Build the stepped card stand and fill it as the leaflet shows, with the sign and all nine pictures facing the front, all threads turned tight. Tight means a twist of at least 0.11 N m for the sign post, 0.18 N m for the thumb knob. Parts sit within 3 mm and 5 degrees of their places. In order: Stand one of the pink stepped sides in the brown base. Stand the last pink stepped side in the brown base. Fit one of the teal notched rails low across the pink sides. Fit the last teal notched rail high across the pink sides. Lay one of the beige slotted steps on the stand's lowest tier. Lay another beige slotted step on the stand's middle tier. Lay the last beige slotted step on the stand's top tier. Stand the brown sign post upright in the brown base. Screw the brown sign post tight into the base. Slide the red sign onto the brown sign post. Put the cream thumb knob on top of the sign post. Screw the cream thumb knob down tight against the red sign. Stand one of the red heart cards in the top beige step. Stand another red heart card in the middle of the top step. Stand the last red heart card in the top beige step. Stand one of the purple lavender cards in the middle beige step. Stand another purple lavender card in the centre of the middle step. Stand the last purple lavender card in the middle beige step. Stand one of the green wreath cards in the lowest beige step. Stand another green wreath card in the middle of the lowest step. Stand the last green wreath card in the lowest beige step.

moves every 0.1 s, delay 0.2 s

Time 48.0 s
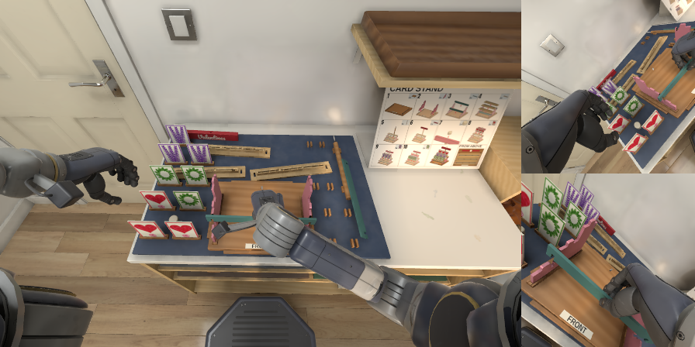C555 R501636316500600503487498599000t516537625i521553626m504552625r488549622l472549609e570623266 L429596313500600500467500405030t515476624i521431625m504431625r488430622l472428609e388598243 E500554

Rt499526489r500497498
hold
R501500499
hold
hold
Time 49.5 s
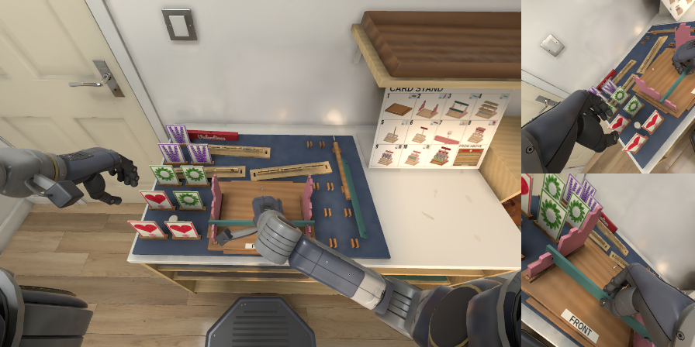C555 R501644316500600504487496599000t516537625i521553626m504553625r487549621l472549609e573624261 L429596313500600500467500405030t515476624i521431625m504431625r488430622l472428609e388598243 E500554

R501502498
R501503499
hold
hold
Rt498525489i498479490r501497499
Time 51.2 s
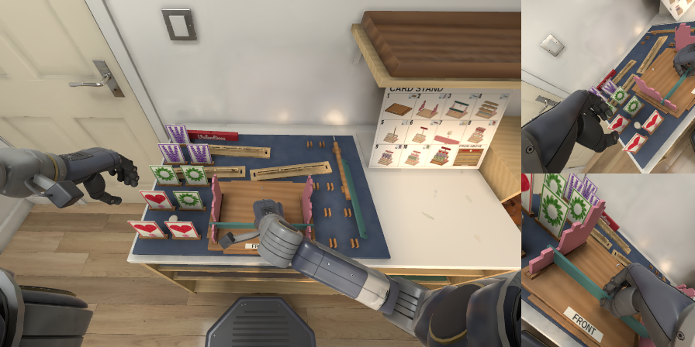C555 R501648316498600504487496599000t516538625i522553626m504553626r487550622l472549609e576623261 L429596313500600500467500405030t515476624i521431625m504431625r488430622l472428609e388598243 E500554

Rt501500500i500499500m500499500r500499500
Rt500499500i500501500m500502500r500502500l500502500
R501500499t500498500i501502500m500503500r500503500l500503500
Rt499497500i501506501m500505500r500504500l500505500
Rt499494499i500510499m500508500r501507499l499511500
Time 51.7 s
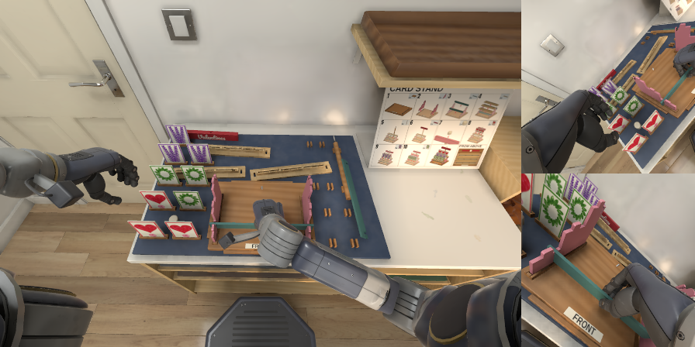C555 R501648316498600504486496599004t516535625i522554627m504554626r487551622l472550609e576623261 L429596313500600500467500405030t515476624i521431625m504431625r488430622l472428609e388598243 E500554

Rt499495499i500511499m500506499r500508500l500509500
Rt499499500i499506498r500507500l500508500
Rt500502500i499500499
hold
Ri500498500
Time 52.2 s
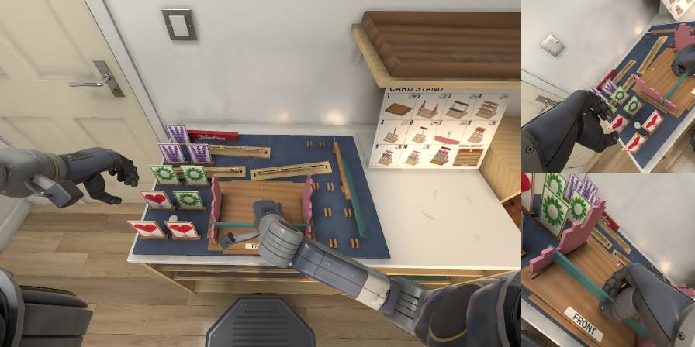C555 R501648316498600504486496599017t515530625i521564626m504562625r487561621l472563609e576623261 L429596313500600500467500405030t515476624i521431625m504431625r488430622l472428609e388598243 E500554

hold
hold
R501494499
R501487499500501500500t500496500i500504500m500503500r500504500l500504500
R500479499500503501500
R501473500500505500500m500503500
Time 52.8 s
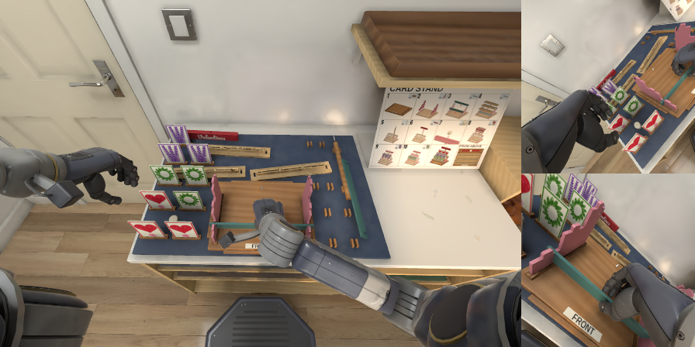C555 R501646316498600504487496599015t515532625i521562626m504562625r487562621l472564609e576623261 L429596313500600500467500405030t515476624i521431625m504431625r488430622l472428609e388598243 E500554

R506471500500510500500
R511471500500515500500
R517472502499518500500
R522474503499518500500
R521481503500514500500
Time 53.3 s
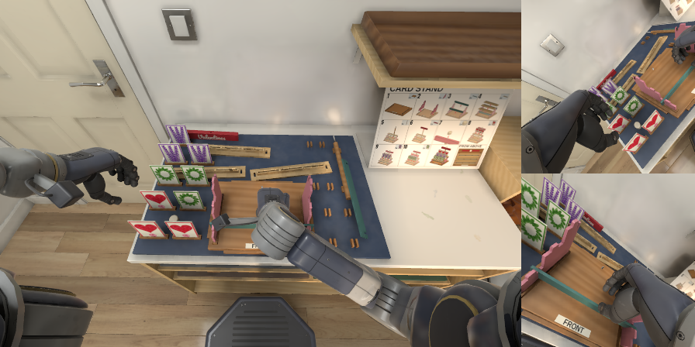C555 R504631316498600504505496600022t515528625i521566626m504566625r487565621l472568609e567625264 L429596313500600500467500405030t515476624i521431625m504431625r488430622l472428609e388598243 E500554

R516486503500510500500e492500502
R515489503500508500500e480508483
R516491502500508500500e473511473
R520493502500509499500e475508474
R525493504500510499500e479505480
